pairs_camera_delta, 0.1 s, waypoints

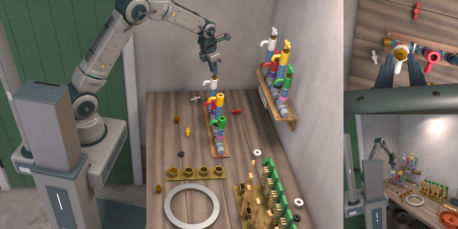R 186 -194 1626, 24 67 70, 37 60 -71, 20. Base. Camera 1898, 1 -76 -64

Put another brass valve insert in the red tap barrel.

position x=-39 y=+22 z=-2 rotation rx=-0.2 ry=-0.3 rz=-0.2 grip=+6 | base forward=+0 left=+0 turn_left=+0.0
